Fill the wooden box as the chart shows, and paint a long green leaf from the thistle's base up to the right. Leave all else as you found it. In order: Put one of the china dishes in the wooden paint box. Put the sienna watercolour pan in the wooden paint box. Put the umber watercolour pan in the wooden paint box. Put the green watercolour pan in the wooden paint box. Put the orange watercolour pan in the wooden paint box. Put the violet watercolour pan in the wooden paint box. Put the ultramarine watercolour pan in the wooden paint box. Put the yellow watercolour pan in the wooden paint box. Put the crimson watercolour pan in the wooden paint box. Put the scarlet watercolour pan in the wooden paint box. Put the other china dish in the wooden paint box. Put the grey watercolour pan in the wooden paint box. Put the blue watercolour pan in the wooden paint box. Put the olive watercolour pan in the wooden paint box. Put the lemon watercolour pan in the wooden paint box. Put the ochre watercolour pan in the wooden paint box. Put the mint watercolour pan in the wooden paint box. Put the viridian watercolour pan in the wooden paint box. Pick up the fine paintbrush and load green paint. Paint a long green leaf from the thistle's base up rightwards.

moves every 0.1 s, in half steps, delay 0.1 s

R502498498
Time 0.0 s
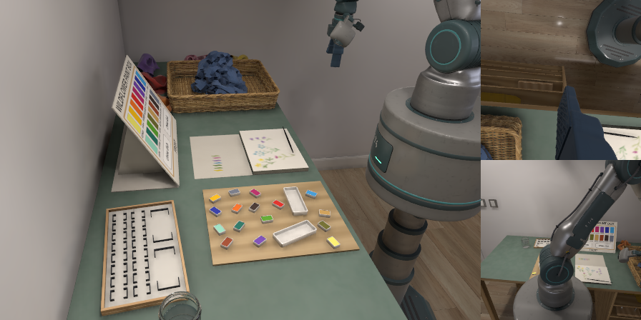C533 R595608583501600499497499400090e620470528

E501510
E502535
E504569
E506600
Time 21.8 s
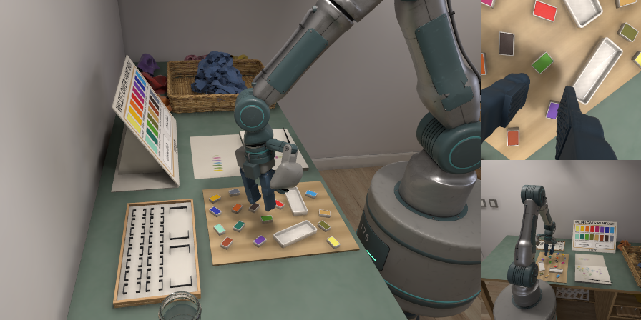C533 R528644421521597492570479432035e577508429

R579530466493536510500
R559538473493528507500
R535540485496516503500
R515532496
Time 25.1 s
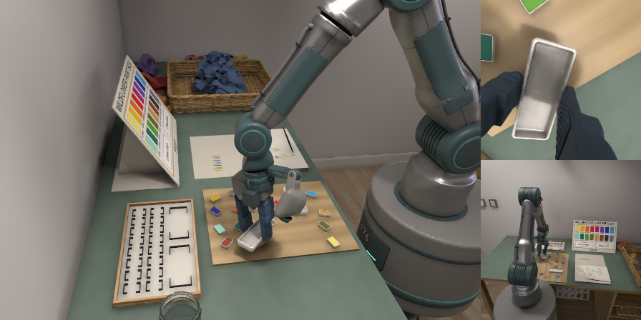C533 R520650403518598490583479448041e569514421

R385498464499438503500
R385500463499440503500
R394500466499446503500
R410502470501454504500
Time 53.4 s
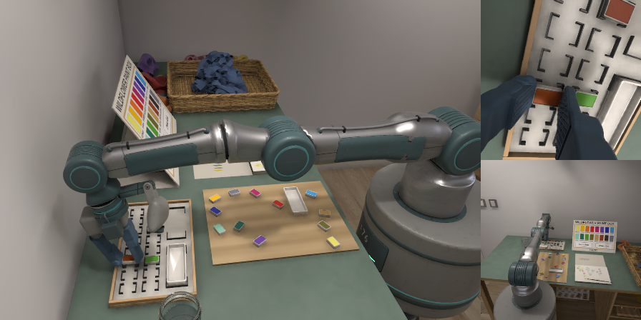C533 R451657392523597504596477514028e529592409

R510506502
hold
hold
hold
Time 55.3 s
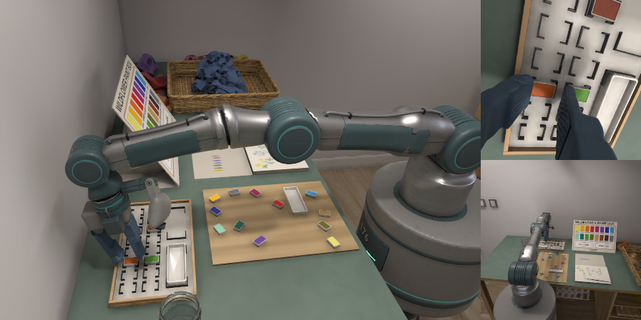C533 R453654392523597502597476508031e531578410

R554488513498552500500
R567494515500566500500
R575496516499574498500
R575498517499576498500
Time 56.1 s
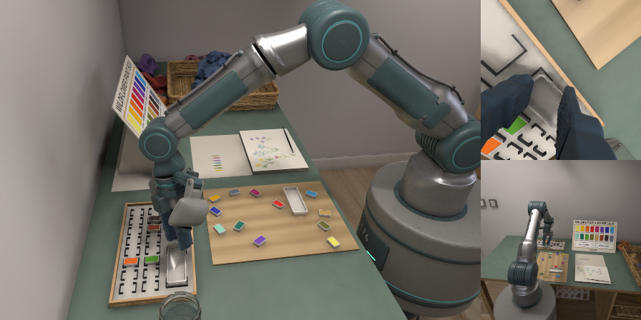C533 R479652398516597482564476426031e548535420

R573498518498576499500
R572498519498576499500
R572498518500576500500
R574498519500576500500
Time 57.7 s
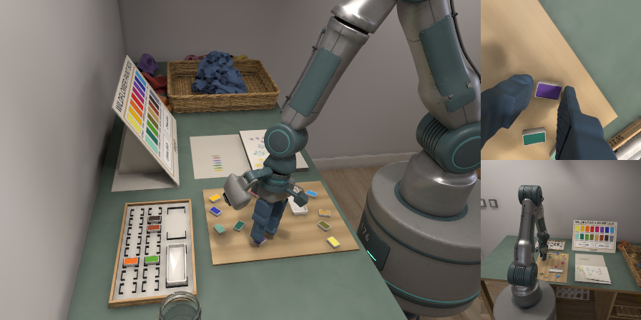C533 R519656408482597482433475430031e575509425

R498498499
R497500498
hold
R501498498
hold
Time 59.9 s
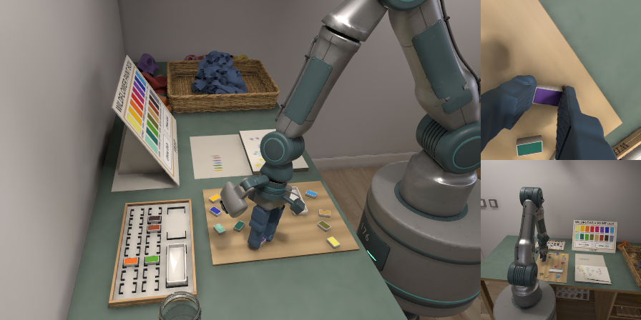C533 R518660407483597482433475430028e571512424

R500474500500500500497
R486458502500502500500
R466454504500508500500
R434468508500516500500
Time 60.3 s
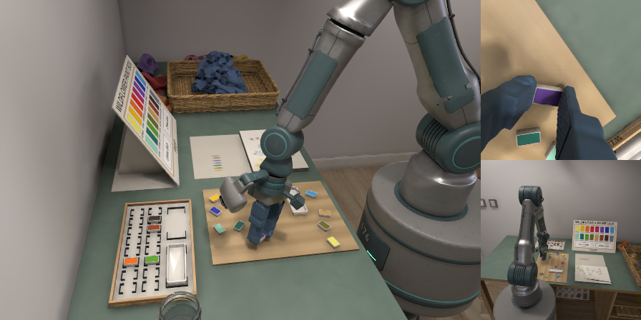C533 R516656407483597482432475431028e574510424

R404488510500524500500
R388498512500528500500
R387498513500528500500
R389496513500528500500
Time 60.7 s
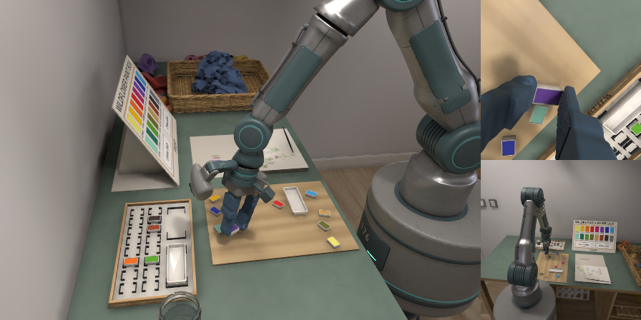C533 R498652409481597486422476442028e569514425

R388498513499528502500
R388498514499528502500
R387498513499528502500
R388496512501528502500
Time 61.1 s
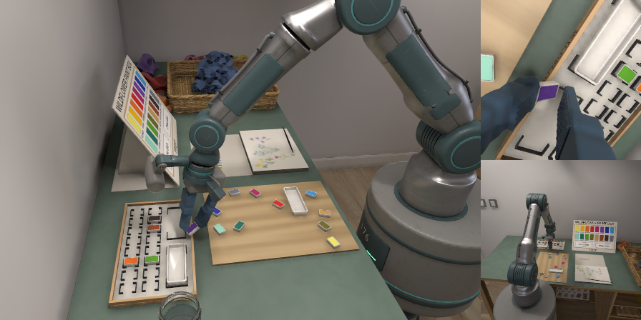C533 R473652412479597490412477460025e557524425

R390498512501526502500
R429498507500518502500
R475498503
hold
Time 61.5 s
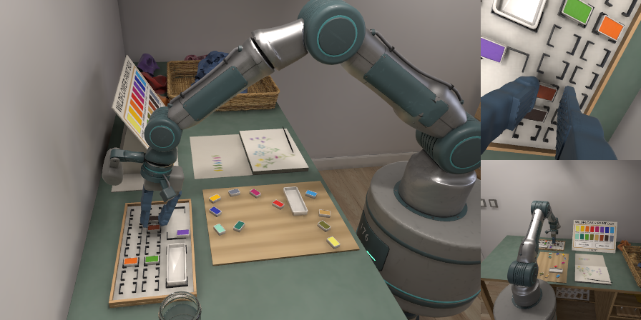C533 R451653415479598494406478476025e546537425

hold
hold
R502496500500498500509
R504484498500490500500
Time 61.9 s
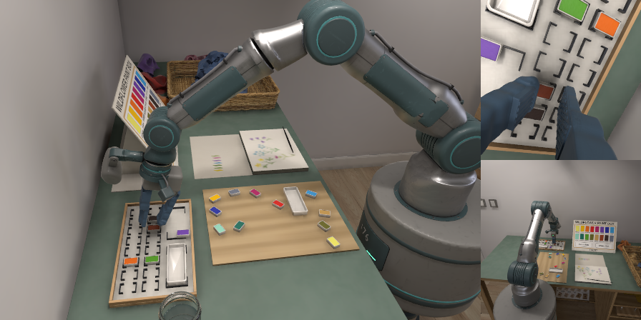C533 R451652415477597494406477476025e546537425

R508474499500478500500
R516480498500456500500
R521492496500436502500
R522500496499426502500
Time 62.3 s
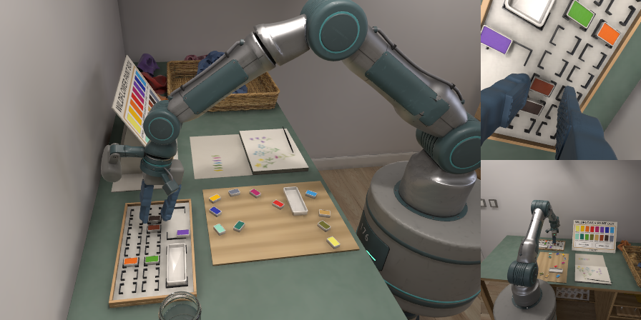C533 R453649415479597490411477460034e547535426

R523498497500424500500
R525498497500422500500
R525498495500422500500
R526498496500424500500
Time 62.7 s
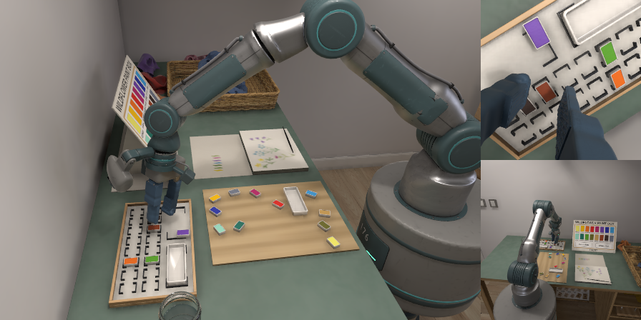C533 R458649414487597480447476419034e547535429

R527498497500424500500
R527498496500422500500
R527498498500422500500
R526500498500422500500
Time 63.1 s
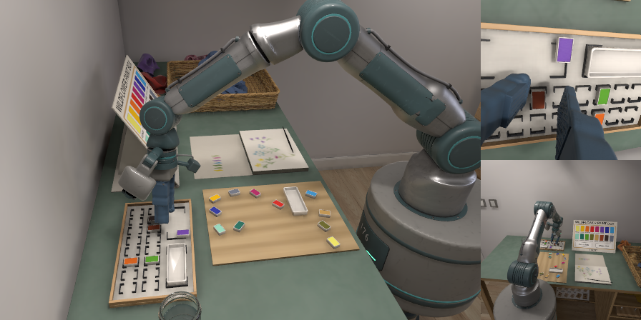C533 R463649413500597476500476403034e545537430

R526498498500424498500
R527498498500424498500
R527498500500422500500
R526498501500422500500
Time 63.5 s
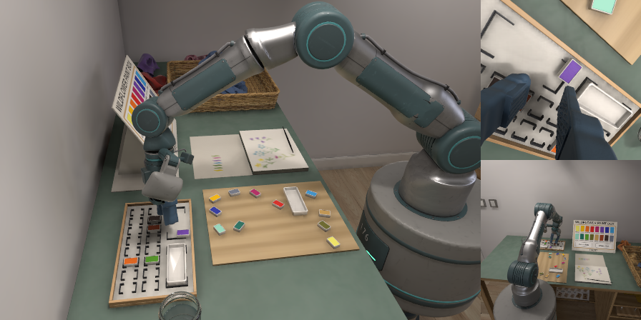C533 R468649413513597480553476419034e543540428

R526498500501424498500
R524500500501424499500
R524498501500424500500
R524498501500424500500
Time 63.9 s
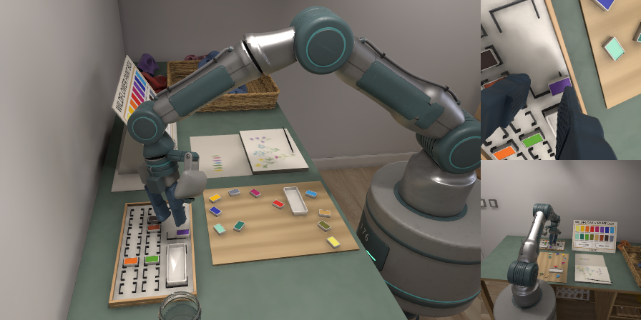C533 R473650413523597490589475461034e543542425

R522500501502430499500
R515514502502452499500
R508524501500474500500
R504518502500490500500
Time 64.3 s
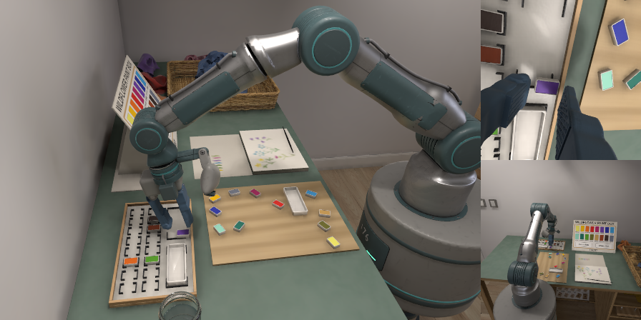C533 R477651414525597502597475507034e544541422

hold
R502498500
hold
R504500500
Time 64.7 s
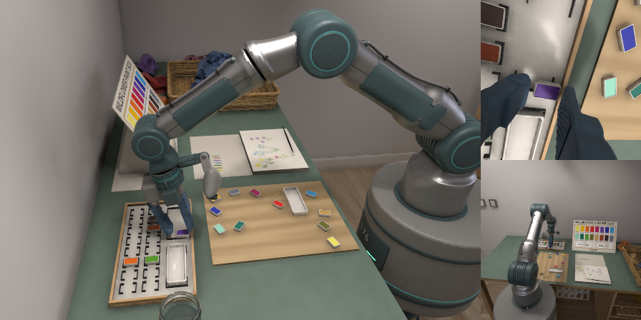C533 R477654414525597503596475512034e543542421

R508506498
R510514498
R508518500
R504516500
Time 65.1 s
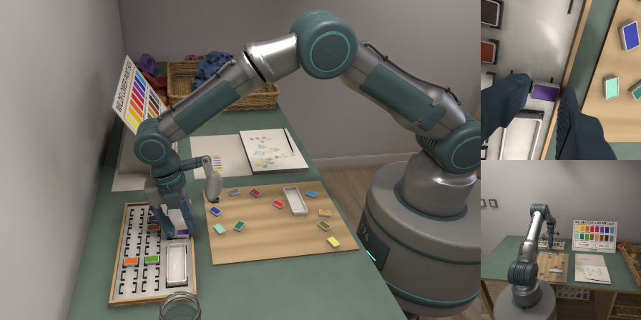C533 R478656413525597503596475511034e543542421

R502508500
R502502500
hold
hold
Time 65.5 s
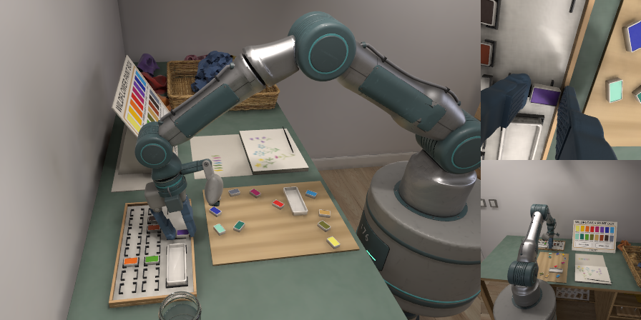C533 R478658414525597503596475512034e542543421

R504500500500502500491
hold
hold
hold
hold
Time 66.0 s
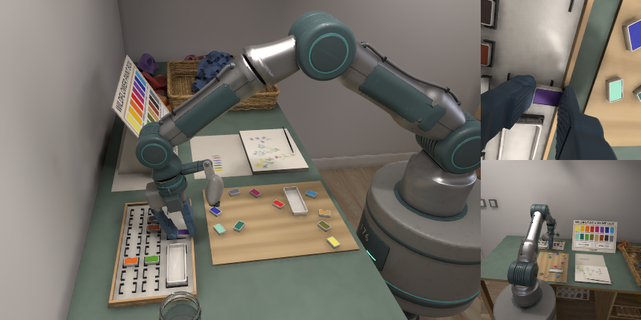C533 R478658413525597502596475511028e542543421

hold
R502490500
R502478500
R488468502500498500500
R462468505
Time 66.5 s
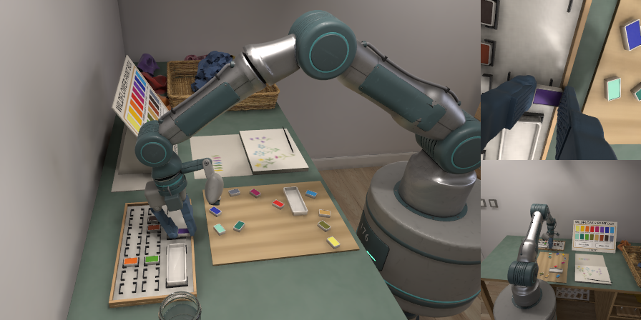C533 R478656413525597502596475511028e543542421

R432478508500498502500
R406492510500496504500
R404500512500496504500
R422504508500498504500
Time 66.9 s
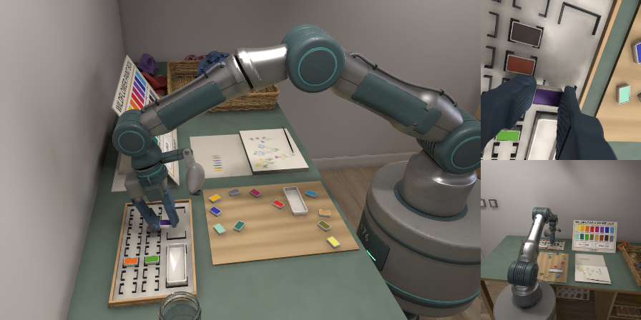C533 R465652415524597503596476513028e537552422

R436504506500498504500
R450506506500498504500
R470520506
R486522502
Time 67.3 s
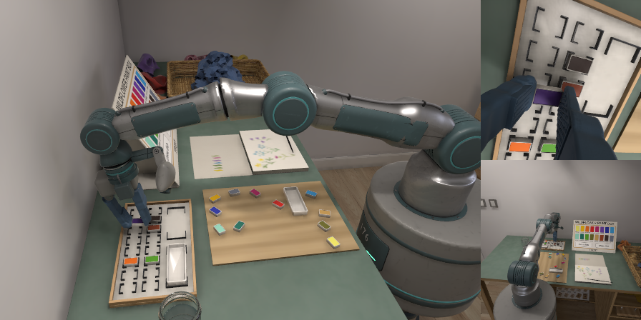C533 R449653417522597503596477514028e529576422

R498514500
hold
hold
hold
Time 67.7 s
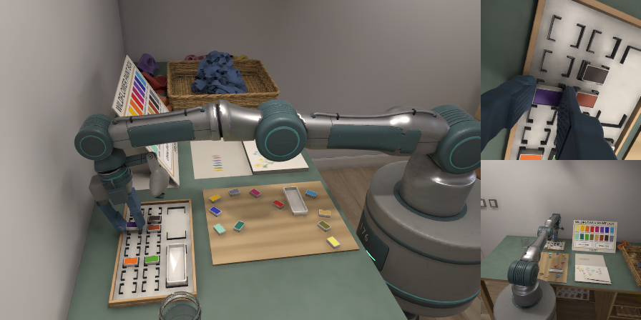C533 R447656417522597503596478514028e527589423

hold
R510498500
R514500500
R512502500
R508504500500500502500
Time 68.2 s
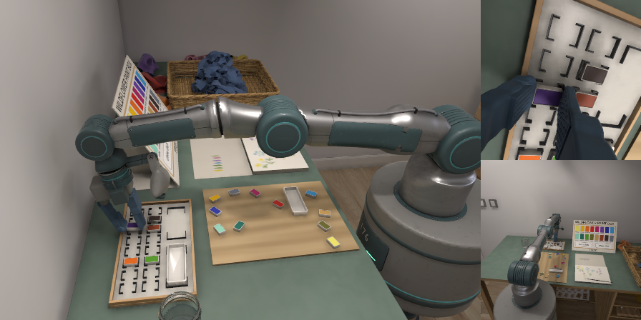C533 R447657417522597503596478514028e528585423

R506506500
R506502500
hold
hold
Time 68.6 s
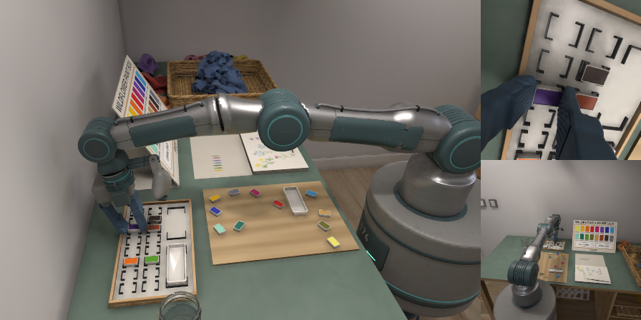C533 R448658417521598503597478514028e528582423

R506498500
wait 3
R506496500500500500510
hold
R506490500
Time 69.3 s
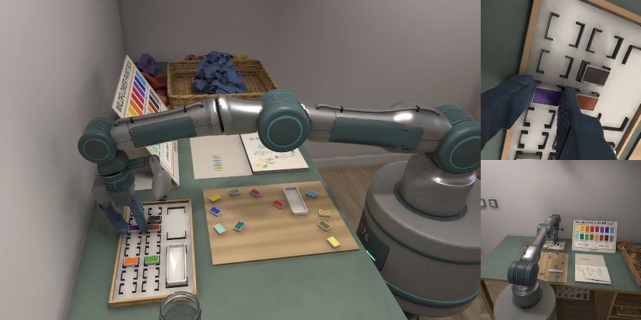C533 R448658417521598503597478514033e528583423

R508486500
R516472504500506500500
R534464511500516500492
R558470519500528500500
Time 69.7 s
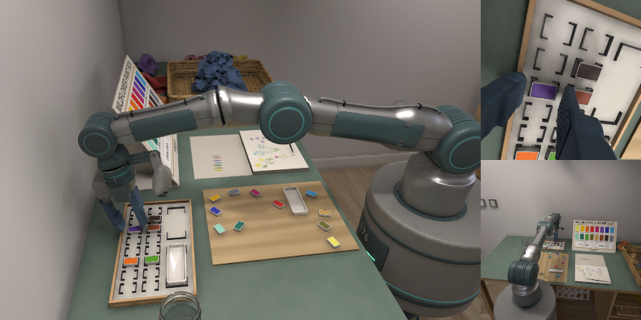C533 R448655417522598503597478513038e529578423

R577486526500538498500
R589494530500546498500
R597498534497552496500
R603498537497556497500
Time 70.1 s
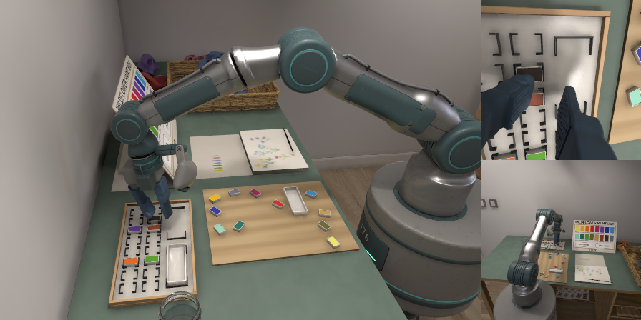C533 R465652423522597496596478482030e537552427

R606498537499556496500
R602498535498554496500
R589500532498548497500
R570506525500538497500
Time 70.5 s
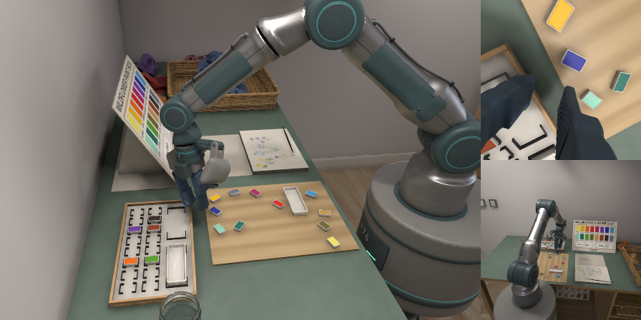C533 R487652431519597486580476446030e549533435

R542516514500522497500
R520522504500510497500
R507516501
hold
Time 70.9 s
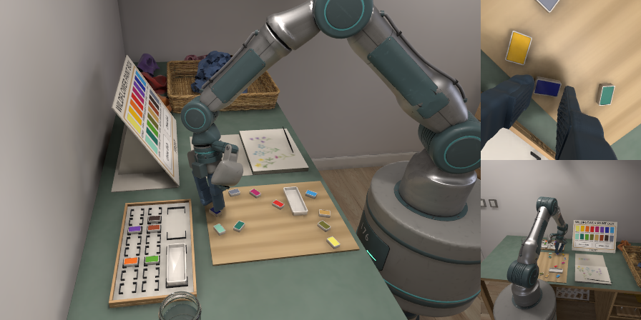C533 R495656434519597483571475434030e553528438

hold
hold
hold
R501496498502500501504
hold
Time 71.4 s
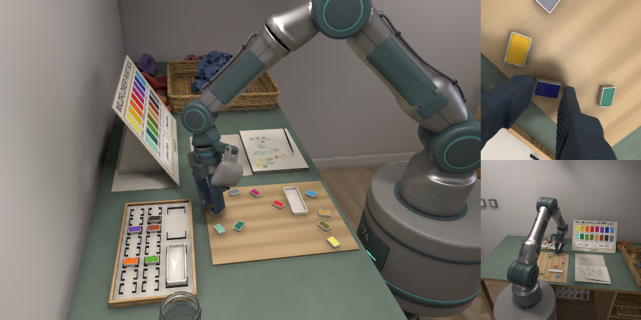C533 R495656434519597483571475434030e553529438

R504500498
R508510496500498500500
R511516496
R508518496
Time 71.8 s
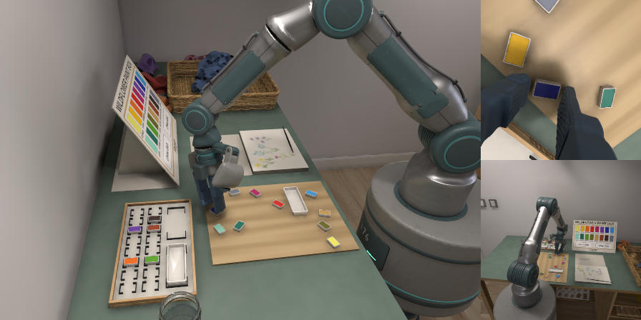C533 R495657434518597484571475434034e552529438

R504514498
hold
R503500500
hold
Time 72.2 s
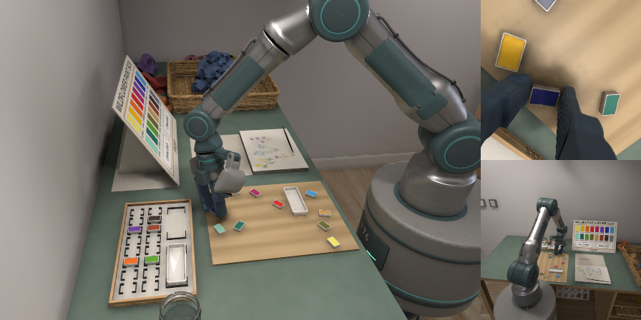C533 R496660434518597484572475435034e551530438

hold
R503500500498500499491
hold
hold
hold
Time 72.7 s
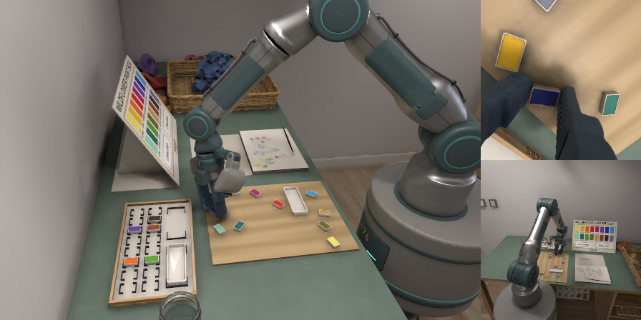C533 R496660434519597483572475435032e551530438

R501496498
R501484498
R498468499502496501500
R485456496500490503500
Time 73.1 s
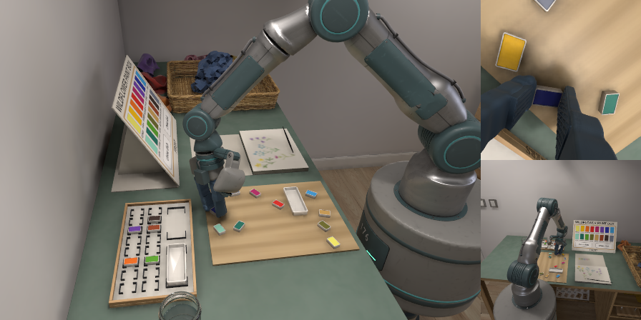C533 R496660433519597483571475435028e552530438

R462458492502480501500
R431476487501464501500
R405492483501450501500
R394500482501444502500
